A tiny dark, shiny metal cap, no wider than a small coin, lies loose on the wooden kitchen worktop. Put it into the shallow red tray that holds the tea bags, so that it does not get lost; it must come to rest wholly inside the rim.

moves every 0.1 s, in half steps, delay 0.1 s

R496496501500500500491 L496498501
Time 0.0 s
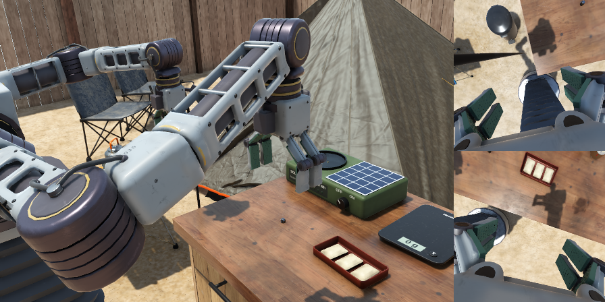C523 R518588422500600500558500419112e454565350 L454609532500600501558500418112e373564590

R498504513499506498500
R499514530500514494482
R504526551499524492500
R506536570499532490488
R508544582500534487500
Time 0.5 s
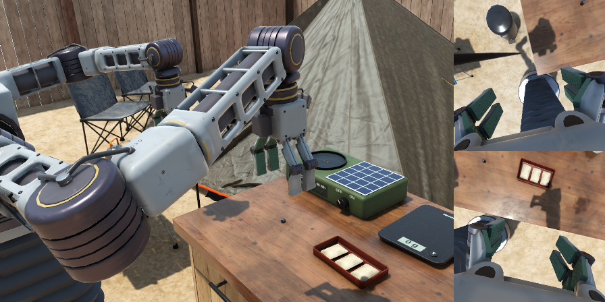C523 R519593430504600500547498412091e456563352 L454609532500600501558501418112e373565590

R508548588500536487489
R509550590500536487500
R509550590501536485489e539462561 L497496499
R509550590501536485500
R509548590502538487489
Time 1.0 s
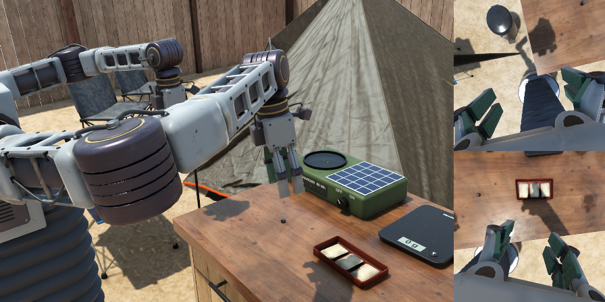C523 R522607453515599496516493401065e465555364 L454609532500600501558501418112e373564590

R509550592500536487500
R511550591499536485489
R511550591501536485500
R509548592502536487492
R509548590502536487500e528496615
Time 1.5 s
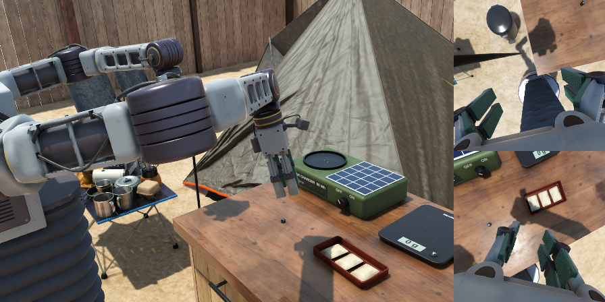C523 R525621477523597489482493402044e476548387 L454609532500600501558501418112e373564590

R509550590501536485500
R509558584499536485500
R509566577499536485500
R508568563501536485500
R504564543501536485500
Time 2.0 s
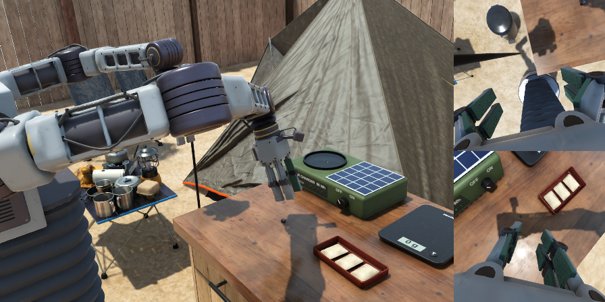C523 R528638499528594479450496414040e481551417 L454609533500600501558501418112e373564589

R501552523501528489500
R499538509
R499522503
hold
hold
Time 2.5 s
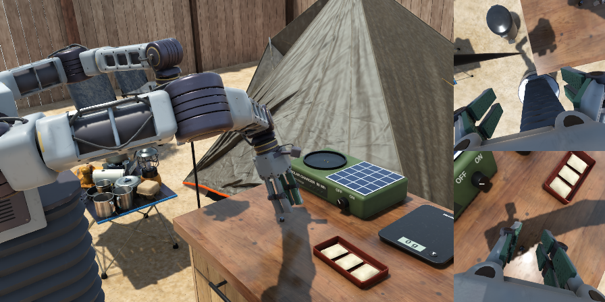C523 R528650504530592475437499423040e481558429 L454609532500600501558500418112e373564590

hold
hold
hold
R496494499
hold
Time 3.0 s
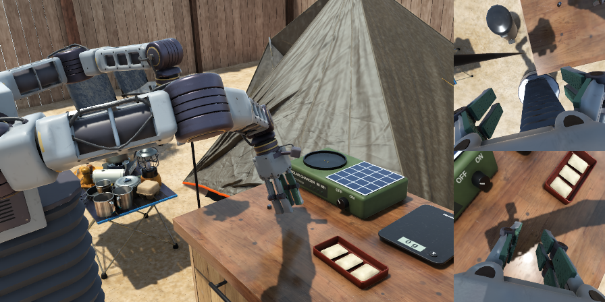C523 R528649504530592475437500422040e481558429 L454609533500600501558500418112e373564590

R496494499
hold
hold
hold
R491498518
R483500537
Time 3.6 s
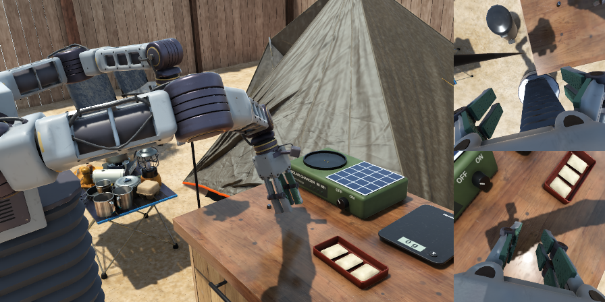C523 R528649504530592475437500423040e481557429 L454609532500600501558500418112e373564589

R475500557e488510561
R471500566
R471500566501500497500
R475502557
R480500542
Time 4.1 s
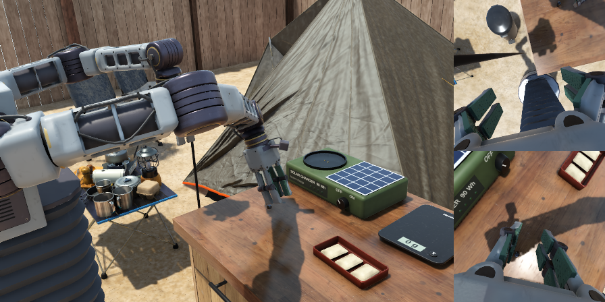C523 R522650520530592475437500423040e478559442 L454609533500600501558500418112e373564589

R486498528
R492498513
hold
hold
hold
hold
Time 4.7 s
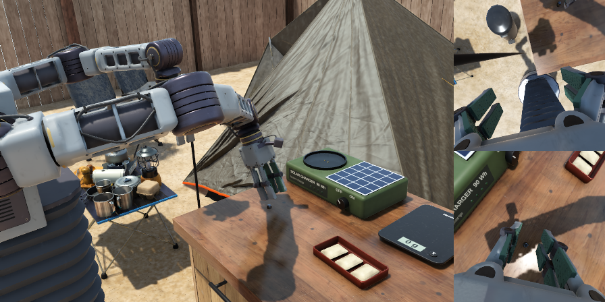C523 R520651525530592475437500423040e476561448 L454609532500600501558500418112e373564590

R497510499
R497524499
R497530499
R497526499
R496520499
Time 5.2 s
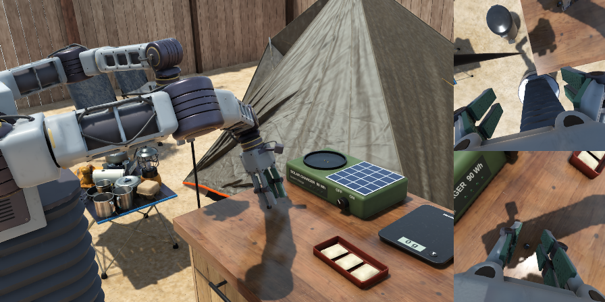C523 R520656525530592475437500423040e476564449 L454609533500600501558500418112e373564590

R497512499
hold
hold
hold
R497498499500500500460
hold
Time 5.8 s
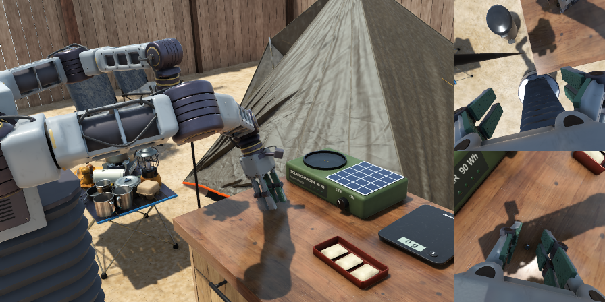C523 R520659525531592476437500423040e476566449 L454609533500600501558500418112e373564590

hold
hold
hold
hold
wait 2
R497480499
